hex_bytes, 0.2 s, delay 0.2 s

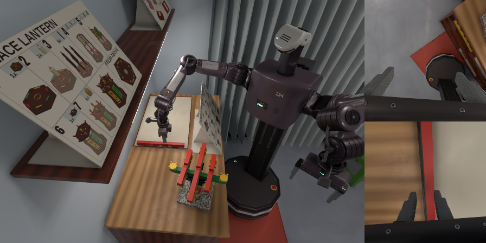R -132 915 802, 0 100 -1, 6 1 100, 30. L 412 628 324, -1 100 -1, -70 0 71, 110. Base. Camera 1806, -2 69 72, 100 3 0

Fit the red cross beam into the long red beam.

81481684F8067F37FCB99800800800800800800000800800800
